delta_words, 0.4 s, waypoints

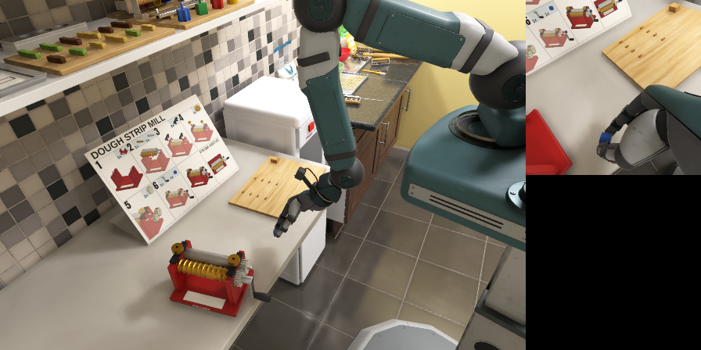R -10 645 635, -63 61 -48, -18 49 85, 3, tips 15 34 124, 16 60 125, 7 45 63. Base. Camera 1585, -5 59 81, 100 8 0

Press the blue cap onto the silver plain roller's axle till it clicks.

R left 25 up 5 near 100 tipnear 25 cw 19 tipright 5 close 3t501514495i502486495m500500500 B500500500
